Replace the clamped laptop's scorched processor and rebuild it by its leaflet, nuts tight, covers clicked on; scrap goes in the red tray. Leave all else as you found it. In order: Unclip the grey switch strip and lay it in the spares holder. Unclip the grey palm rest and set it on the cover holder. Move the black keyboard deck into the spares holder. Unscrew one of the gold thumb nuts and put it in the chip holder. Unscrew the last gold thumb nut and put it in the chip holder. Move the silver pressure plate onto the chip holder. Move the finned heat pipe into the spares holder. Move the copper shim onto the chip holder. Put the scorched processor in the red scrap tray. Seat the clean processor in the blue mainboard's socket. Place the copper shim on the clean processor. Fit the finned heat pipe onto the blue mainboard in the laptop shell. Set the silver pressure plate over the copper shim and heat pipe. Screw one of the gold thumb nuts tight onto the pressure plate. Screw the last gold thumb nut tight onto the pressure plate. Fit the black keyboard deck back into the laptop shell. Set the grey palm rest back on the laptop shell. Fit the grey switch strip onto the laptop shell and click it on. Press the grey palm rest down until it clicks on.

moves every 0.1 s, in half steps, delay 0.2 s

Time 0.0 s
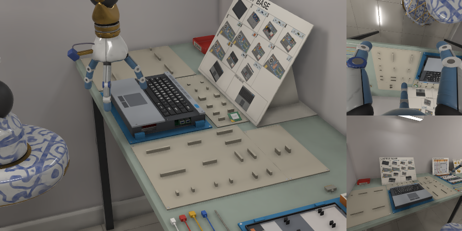C527 R451649576501600501508499600142t500418647i571541647m429541647e373578595

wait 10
Rt500506500i495497500m505497500
R500498500t500512500i490494500m510494500
Rt500511500i490494500m510494500
Rt500509499i491495499m509495499
Rt500506500i491495500m509495500
Rt500505500i490495500m510495500
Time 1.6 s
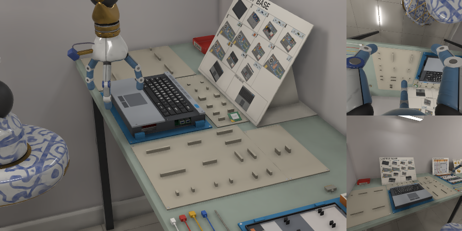C527 R451648576501600501508499600123t500430647i560535647m440535647e373578595

Rt500506500i490494500m510494500
Rt500507500i490494500m510494500
Rt500508500i490494500m510494500
Rt500508500i490494498m510494498
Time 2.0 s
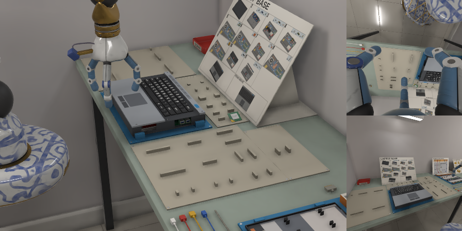C527 R451648576501600501508499600100t500438647i548528647m452528647e373578595

Rt500508500i490494494m510494494
Rt500508500i490494490m510494490
Rt500508500i489494488m511494488
Rt500511495i490494492m510494492
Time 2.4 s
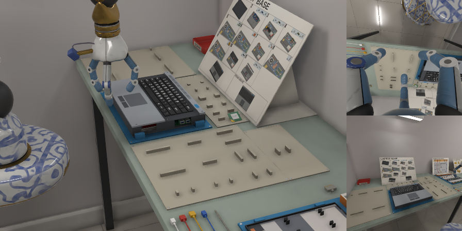C527 R451648576501600501508499600073t500448647i535520643m465520643e373578595

Rt500512491i492495496m508495496
Rt500511488i498499499m502499499
Rt500512490i497499499m503499499
Rt500509495
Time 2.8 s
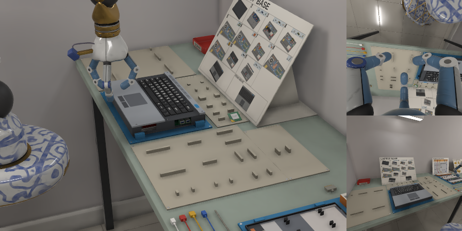C527 R451648576501600501508499600045t500463640i524514633m476514633e373578595

Rt500506499i499499499m501499499
Rt500499502i492495496m508495496
Rt500494502i500499500m500499500
Rt500501499
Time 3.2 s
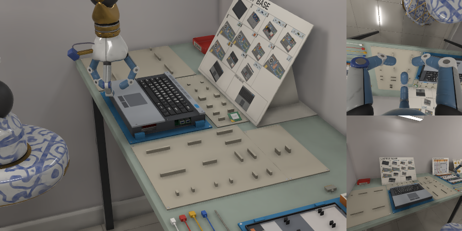C527 R451648576501600501508499600036t500473633i522513632m478513632e373578595

Rt500505498i503502502m497502502
hold
hold
hold
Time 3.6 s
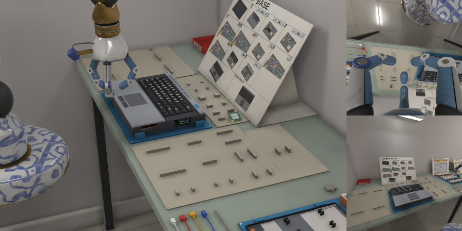C527 R451648576501600501508499600034t500474633i521512632m479512632e373578595

B501501501
B504506510
B509515524
B514525540
B519534553
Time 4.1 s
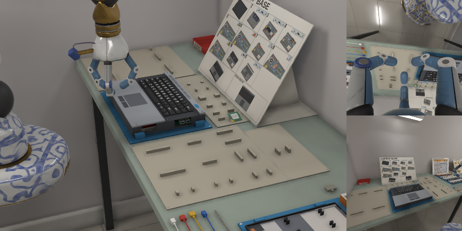C527 R451648576501600501508499600034t500475633i521512632m479512632e374578596

B522540563
B524544568
B524544570
B523542567
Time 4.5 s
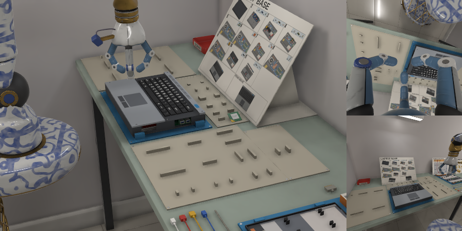C527 R462648606500600501492499600034t500475633i521512632m479512632e382578612

B521538559
B518531547
B513521533
B506510517
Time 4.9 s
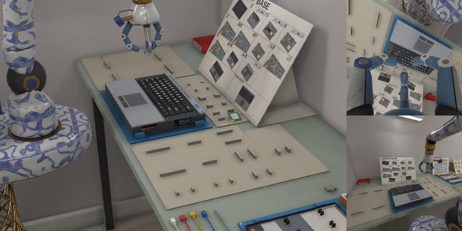C527 R469648645500600501473499596034t500475633i521512632m479512632e390578635

hold
hold
hold
hold
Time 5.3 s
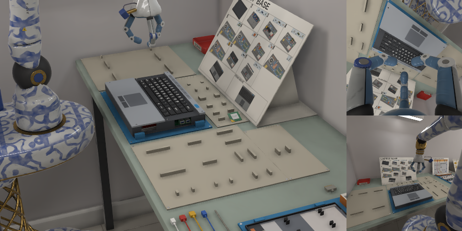C527 R470648657500600501467499594034t500475633i521512632m479512632e391578643

hold
R513514497495516502500t500498500i502501500m498501500
R530530495488534505500
R548550493481552511500
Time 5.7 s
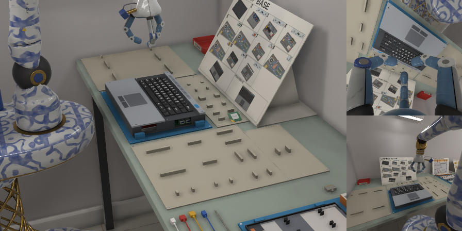C527 R470648657500600501467499594034t500475633i521512632m479512632e391578643

R561564490476568512500
R566572488472576511500
R567572487471578512500
R567572487471578512500
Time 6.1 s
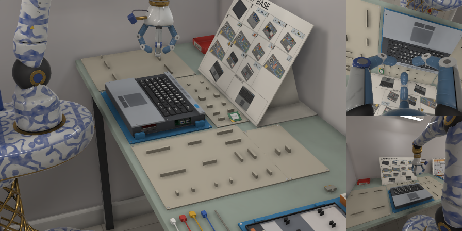C527 R479658655491599489503511599038t500473633i523513633m477513633e406581651

R568574485471578512500
R566574484472578511500
R566574484472576511500
R559570485475568510500
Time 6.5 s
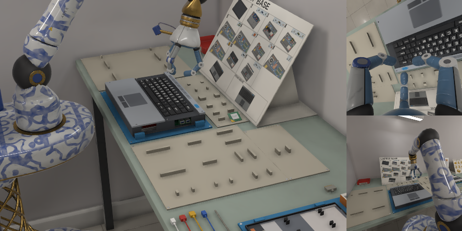C527 R493673652471593479554534577038t500473633i523513633m477513633e433596663

R547562488480556508500
R529548492489534504500
R513534497497514501500
R502516501500504500500
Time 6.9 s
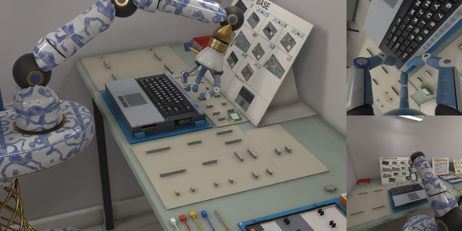C527 R505687650453586481579551534038t500473633i523513633m477513633e455620664

hold
hold
hold
hold
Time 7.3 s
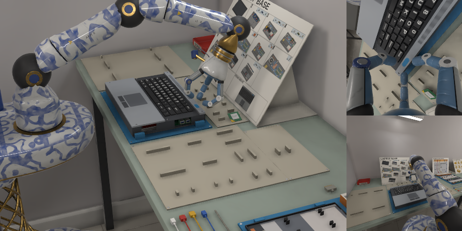C527 R507692649451585483581552528038t500473633i523513633m477513633e458625663

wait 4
R502508501
R502518501
R502524501
R500522500
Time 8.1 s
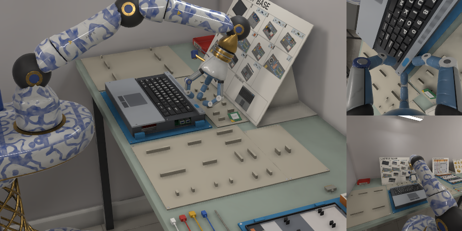C527 R507692649451586483581552528038t500473633i523513633m477513633e458625663

R496514498
R490504497
R490500497
hold
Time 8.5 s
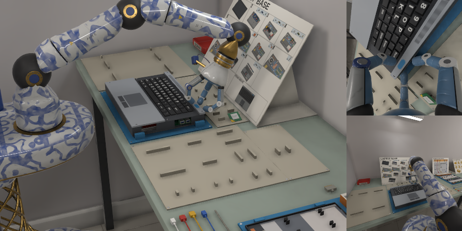C527 R507696649451585483581552528038t500473633i523513633m477513633e459627663

hold
R500496500
R500494500
R500494500
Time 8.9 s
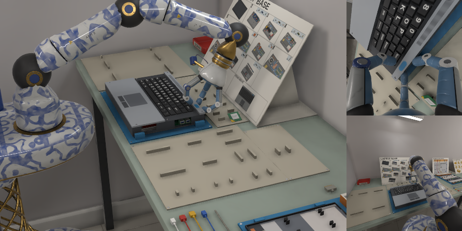C527 R506697649451586483581552528038t500473633i523514632m477514632e458625664

R500492500m500499500
R500490500i500498500m500498500
R500488500i500497499
R500492500i500499500
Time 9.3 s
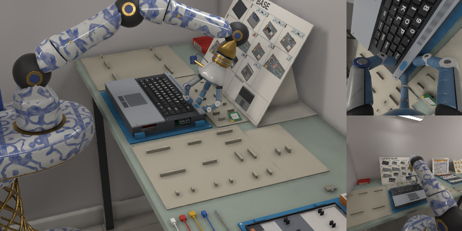C527 R506696649451585483581552528039t500473633i523515633m477515633e458625664

R500494500
Rm500501500
hold
hold
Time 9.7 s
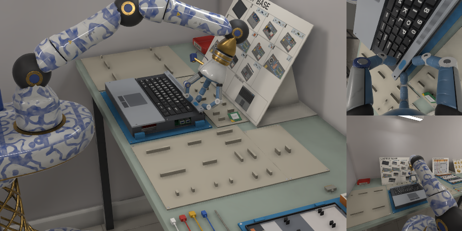C527 R506694649451586483581552528038t500473633i524513633m477513633e458625663

R504498500t500503500i497499500m503499500
R509494500501500498500t500505498i493497497m506496497
R509484496502500492500t500502500i498499500m502499500
R505478489505500485500t500504498i493496496m506496496e480466504
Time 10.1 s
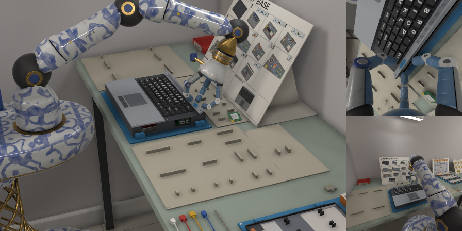C527 R506694649451586483581552528037t500474633i523513633m477514633e458625663

R503484486508500475500t500499501i501501501m499501501e465444503
R503494486512500468500t500499501i502501501m498501501e453430499
R503496486512500463500
R503498486512500463500
